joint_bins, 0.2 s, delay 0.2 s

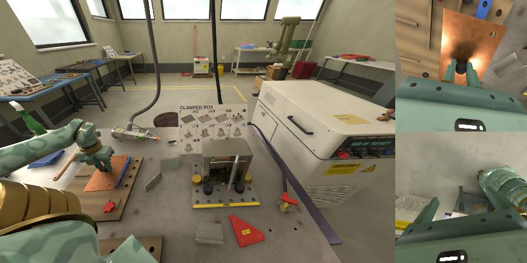R joints 49 120 -53 129 -101 84 -74, 267 -479 252, -1 0 -100, -91 42 1, 110. L joints 120 119 -121 108 -135 100 1, 234 594 124, -1 1 -100, 63 -78 -1, 23. Torso joints 310. Base. Head 33 37. Camera 150 49 610, 67 44 -60, 55 -84 0

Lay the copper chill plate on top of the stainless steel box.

128 127 127 128 128 128 128 255 139 113 126 142 126 145 147 29 129 128 128 128 128 128
